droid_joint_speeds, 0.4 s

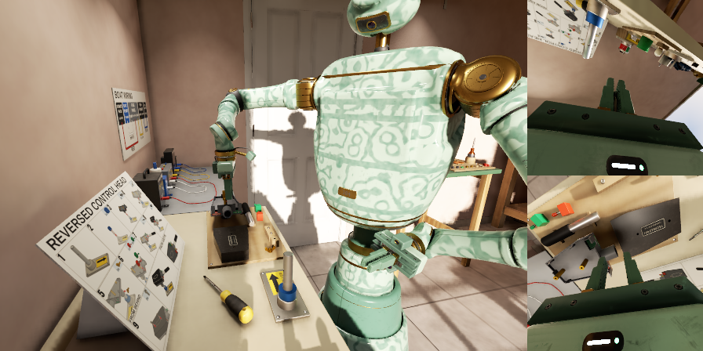R joints 89 71 -108 123 103 -87 116, 344 -323 154, -4 0 -100, 59 81 -2, 30. L joints 26 43 -113 114 -44 -115 162, 272 152 105, 98 -17 0, 17 97 -19, 7. Torso joints 406. Base. Camera 764 395 455, -60 -75 -28, -78 62 -1

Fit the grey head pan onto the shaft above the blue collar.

[-0.12, 0.56, 0.01, -0.03, -0.18, 0.14, -0.61, 0.73, 0.00, 0.00, 0.00, 0.00, 0.00, 0.00, 0.00, 1.00, 0.000, 0.000, 0.000, 0.000]
